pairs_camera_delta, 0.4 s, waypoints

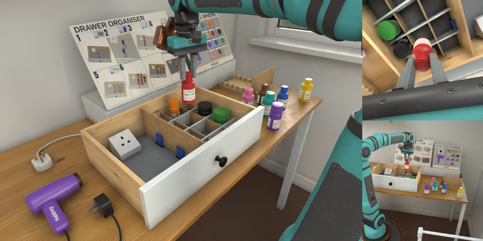R 22 -144 740, 4 85 53, -87 29 -40, 27. Base. Camera 500, -4 -85 -53

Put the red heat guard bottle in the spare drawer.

position x=+2 y=+51 z=+33 grip=-27 | base forward=+0 left=+0 turn_left=+0.0
